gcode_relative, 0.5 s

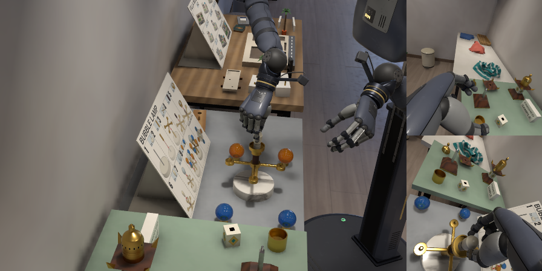R 533 78 1006, 0 0 -100, 80 60 0, 10, tips 8 28 125, 22 62 126, 6 44 69, -10 41 62, -22 40 55. L 476 342 1150, 75 -21 -63, -30 -95 -4, 64, tips 15 -7 125, 24 -86 125, 6 -86 125, -10 -40 66, -21 -39 60. Camera 1175 1264 1864, -31 -78 -54, -93 36 2

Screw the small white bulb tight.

T1 G91 G1 X0.0 Y0.0 Z0.0 A0.0 B0.0 C0.0 S15.9
T1 M100 (thumb) -0.1 -14.3 2.2
T1 M100 (index) -3.8 14.3 2.8
T2 G91 G1 X0.0 Y0.0 Z0.0 A0.0 B0.0 C0.0 S64.0
